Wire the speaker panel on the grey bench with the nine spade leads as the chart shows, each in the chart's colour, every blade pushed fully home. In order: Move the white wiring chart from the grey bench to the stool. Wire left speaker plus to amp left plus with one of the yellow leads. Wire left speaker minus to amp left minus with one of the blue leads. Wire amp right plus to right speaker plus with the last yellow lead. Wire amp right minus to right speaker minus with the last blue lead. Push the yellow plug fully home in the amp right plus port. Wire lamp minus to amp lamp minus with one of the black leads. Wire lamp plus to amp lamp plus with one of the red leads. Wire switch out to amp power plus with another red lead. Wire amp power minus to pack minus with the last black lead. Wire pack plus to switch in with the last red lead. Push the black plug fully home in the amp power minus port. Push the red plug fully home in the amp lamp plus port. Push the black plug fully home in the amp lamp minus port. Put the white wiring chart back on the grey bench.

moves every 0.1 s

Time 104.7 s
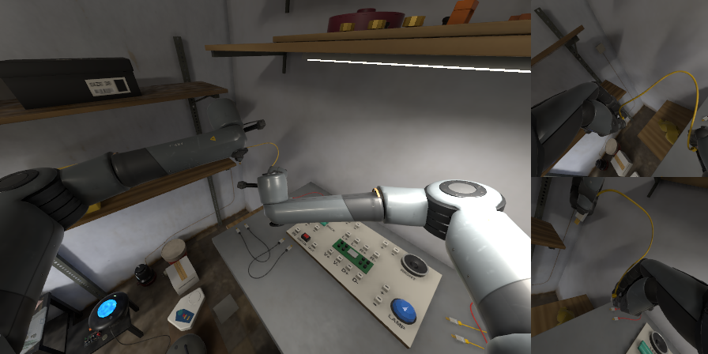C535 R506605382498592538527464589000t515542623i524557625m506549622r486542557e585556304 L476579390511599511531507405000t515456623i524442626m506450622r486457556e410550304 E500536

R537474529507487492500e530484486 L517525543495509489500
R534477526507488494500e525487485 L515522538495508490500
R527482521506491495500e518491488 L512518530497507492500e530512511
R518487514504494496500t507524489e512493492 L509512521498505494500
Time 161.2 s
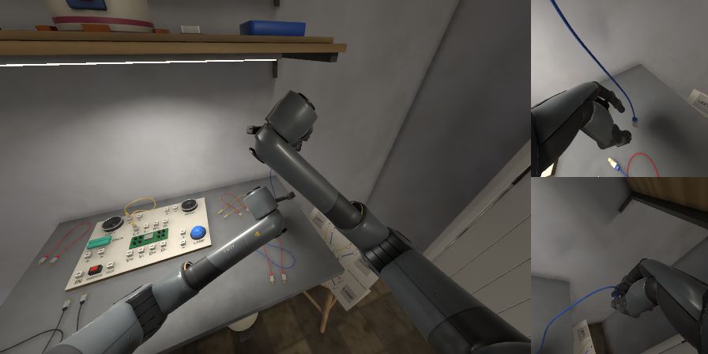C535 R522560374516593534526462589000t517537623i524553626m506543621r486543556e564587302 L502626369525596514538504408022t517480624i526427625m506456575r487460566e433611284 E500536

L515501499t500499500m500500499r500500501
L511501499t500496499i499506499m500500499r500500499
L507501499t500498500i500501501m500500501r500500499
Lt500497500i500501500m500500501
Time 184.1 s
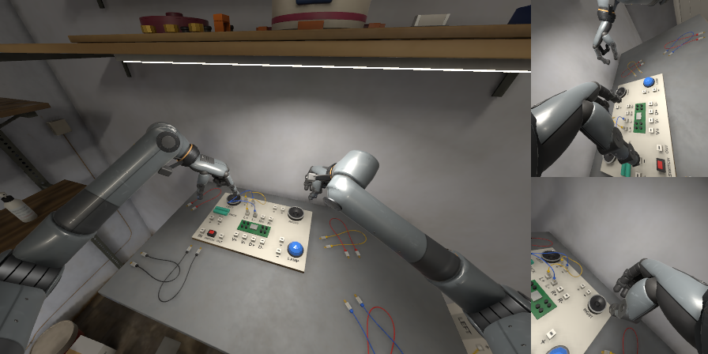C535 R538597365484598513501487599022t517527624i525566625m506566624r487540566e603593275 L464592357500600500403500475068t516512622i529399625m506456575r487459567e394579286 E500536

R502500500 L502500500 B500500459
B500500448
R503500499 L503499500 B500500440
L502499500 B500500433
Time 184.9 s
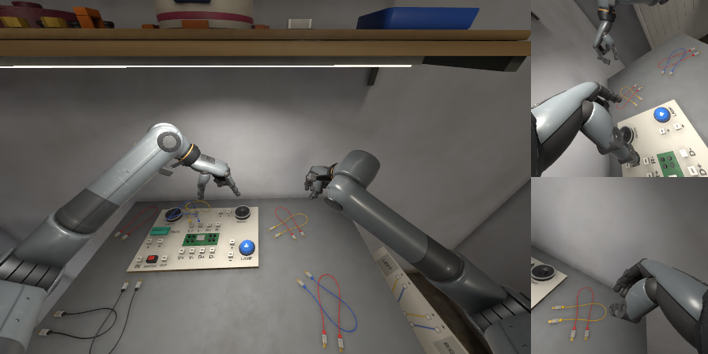C535 R538597364483598513501487599022t517527624i525566625m506566624r487540566e605593272 L464592357500600500403500475068t516512622i529399625m506456575r487459567e396579289 E500536

B500500425
B500500431
R499499499 B500500437
B500500446
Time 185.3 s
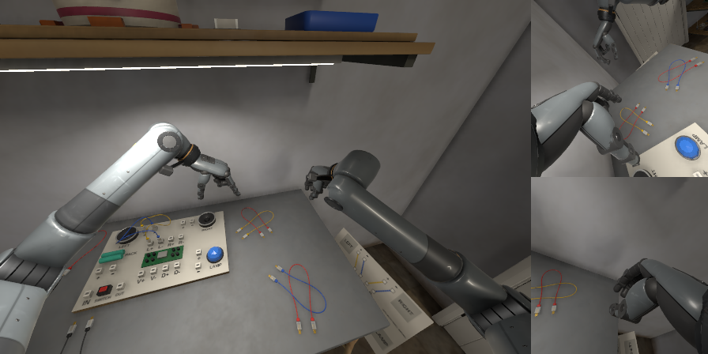C535 R538597364483598513501487599022t517527624i525566625m506566624r487540566e603593275 L464592357500600500403500475068t516512622i529399625m506456575r487459567e394579286 E500536

B500500457
B500500469
R498500500 L498500500 B500500481
hold
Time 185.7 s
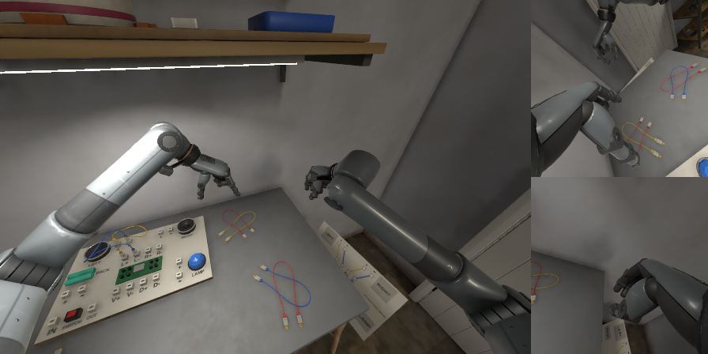C535 R538597364483598513501487599022t517527624i525566625m506566624r487540566e603593275 L464592357500600500403500475068t516512622i529399625m506456575r487459567e393579286 E500536

R497500500 L497500499
hold
hold
L501500500
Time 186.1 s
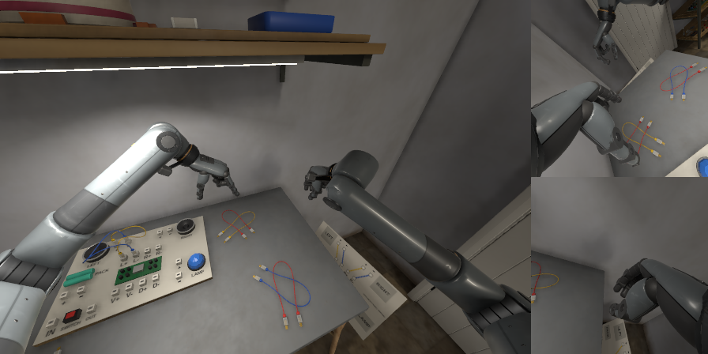C535 R538597365484598513501487599022t517527624i525566625m506566624r487540566e603593275 L463592357500600500403500475068t516512622i529399625m506456575r487459567e394579286 E500536

hold
hold
R500499500
hold
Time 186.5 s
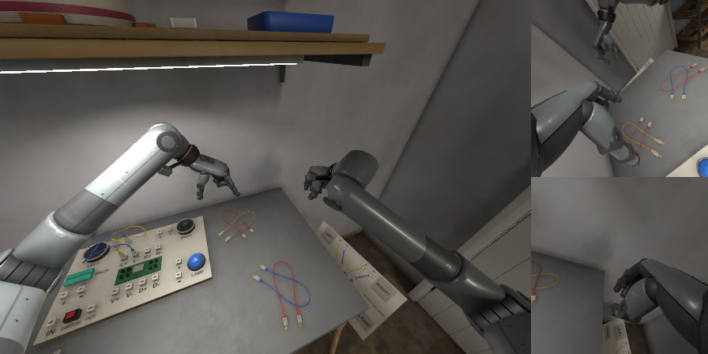C535 R538597365483598513501487599022t517527624i525566625m506566624r487540566e603593275 L463592357500600500403500475068t516512622i529399625m506456575r487459567e393579286 E500536

hold
hold
hold
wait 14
L500507500500503500500t500491502i500500501
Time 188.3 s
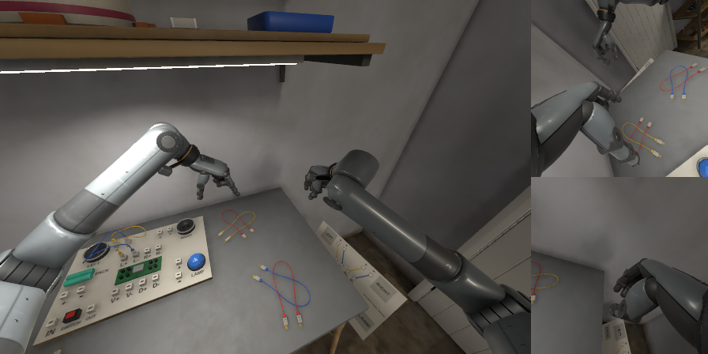C535 R538597365483598513501487599022t517527624i525566625m506566624r487540566e603593275 L463593357500600500403500475068t516512622i529399625m506456575r487459567e393579286 E500536

L500515500500507500500t500485502i499506500
L501528501500512500500t500484498i499511500
L501539502500517500500t500487492i499511497
L501550502500521500500t500488486i499511492
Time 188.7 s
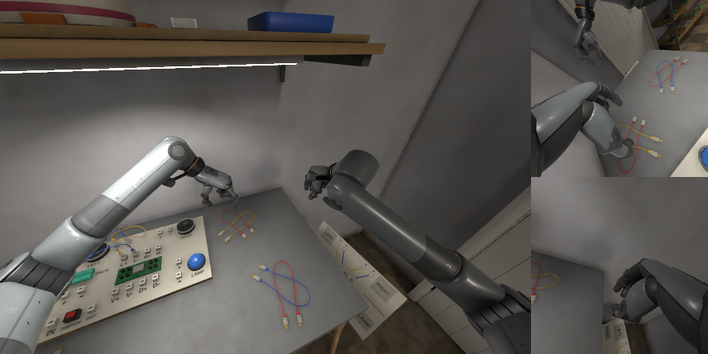C535 R538597365483598513501487599022t517527624i525566625m506566624r487540566e603593275 L464604357500600500400500492045t517494620i528410625m506456575r487459567e396583286 E500536

L501555502500524500500t500489487i499512485
L501558502500525501500t500489492i499511487
L502555502501523501500t500489497i499510492
L502550501501518500500t500494499i499510498
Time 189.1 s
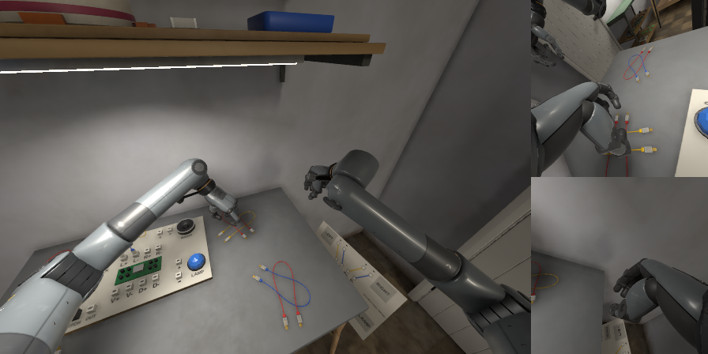C535 R538597365484598513501487599022t517527624i525566625m506566624r487540566e603593275 L464628358500600500404500528023t517480608i527425609m506456575r487459567e404589289 E500536

L501545500500513500500i500505500
L500537500500508500500t501499500i500505500
L499528500501504501500i500503500
L499518500t501498500
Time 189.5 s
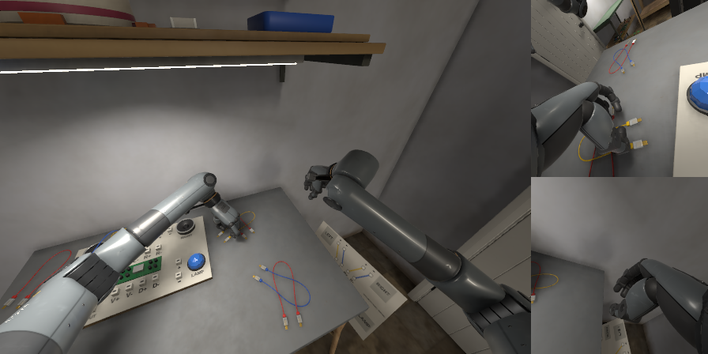C535 R538597365483598513501487599022t517527624i525566625m506566624r487540566e603593275 L464645358500600500409500541015t518476608i526433609m506456575r487459567e409592291 E500536

L500511499t500497500
L500505500t500499499i500503499m500500499r500500499
Lt500499500i500501500
Lt500499499i500502499
Lt499499500i500499500
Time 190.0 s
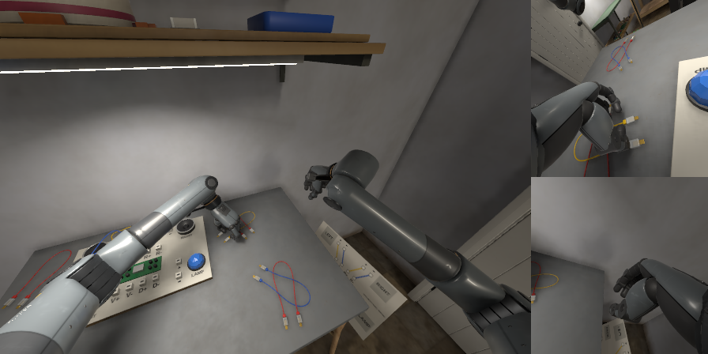C535 R538597365483598513501487599022t517527624i525566625m506566624r487540566e603593275 L464647358500600500409500541012t518474607i526435609m506456575r487459566e410593290 E500536

Lr500500501
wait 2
L500502499
L500504498
L499505497
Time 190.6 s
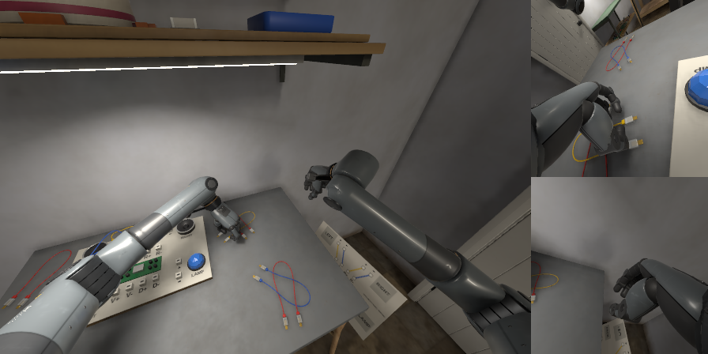C535 R538597365483598513501487599022t517527624i525566625m506566624r487540566e603593275 L464648358500600500409500540012t517474607i526434609m506456575r487459567e410594290 E500536

L499504497
L499504497
L499505497
L499506498499500499500
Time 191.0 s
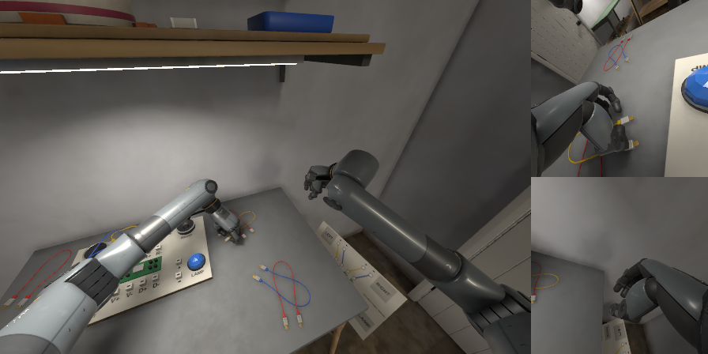C535 R538597365483598513501487599022t517527624i525566625m506566624r487540566e603593275 L464650357500600500409500541012t517474607i526434609m506456575r487459567e409595289 E500536

L499505498
L500504499500500500500
L500504500
L500505500
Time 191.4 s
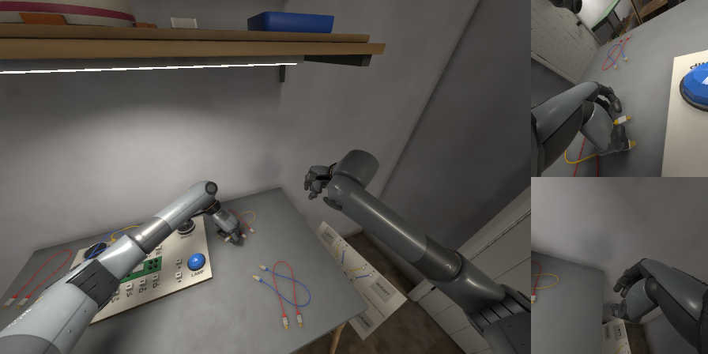C535 R538597365483598513501487599022t517527624i525566625m506566624r487540566e603593275 L464652357500600500409500541012t517473607i526434609m506456575r487459567e410595289 E500536

L500499500t501500500
Lt501501501
hold
hold
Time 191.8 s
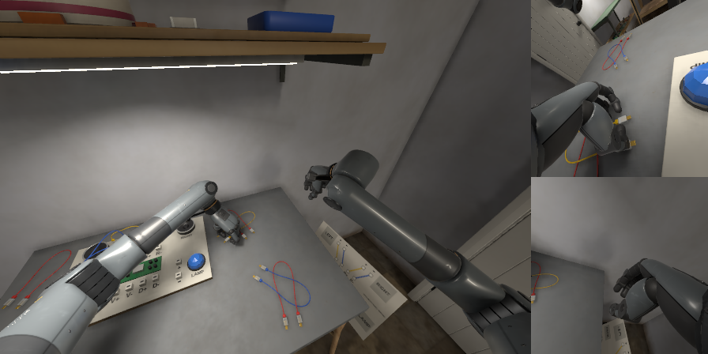C535 R538597365483598513501487599022t517527624i525566625m506566624r487540566e603593275 L464652357500600500409500541012t518474608i526434609m506456575r487459567e410595289 E500536

L500500499
hold
Lt500495500i500504501
hold
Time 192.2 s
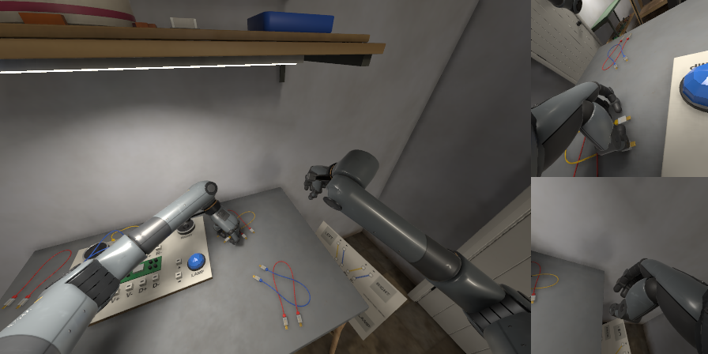C535 R538597365483598513501487599022t517527624i525566625m506566624r487540566e603593275 L464652357500600500409500541011t518473608i526435609m506456575r487459567e410595289 E500536

Li500505500
Lt500498500i500506500
Li500505500
Lt500498500i500505500
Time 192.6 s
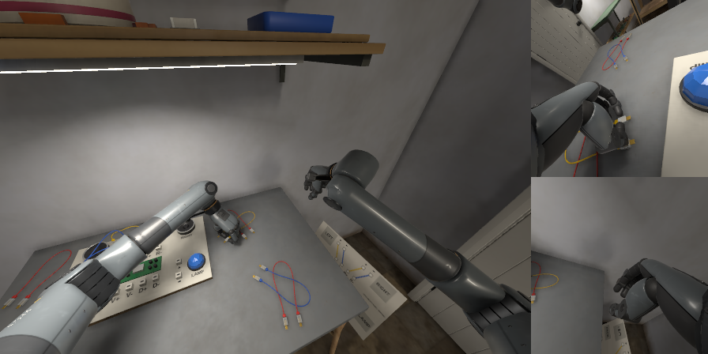C535 R538597365483598513501487599022t517527624i525566625m506566624r487540566e603593275 L464652357500600500409500541003t518469608i525442609m506456575r487459567e410595289 E500536

Lt500497500i500506500
Lt499496500i499506500
Lt500500499i500501499
L499501500t501497498i500503497m500500499r500500498
